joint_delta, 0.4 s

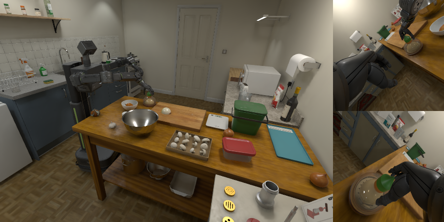R joints 102 12 -106 75 64 -63 74, 654 3 115, 9 1 -100, 100 0 9, 76, tips 12 -4 104, 17 87 105, 3 82 106, -11 81 102, -23 80 90. L joints 103 79 -84 125 83 -59 26, 483 250 217, 19 -9 -98, -89 41 -21, 36, tips 13 -15 105, 18 -63 105, 4 -63 105, -11 -64 102, -23 -66 92. Torso joints 710. Base. Camera 1034 -1444 693, -12 88 -46, 99 15 3

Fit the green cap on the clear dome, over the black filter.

R500500500500500500500496t500502501i500497501m500499500r500501500l500502499 L500500500500500500500501t500501500i500500500m500500500r500500500l500500500 B500500500
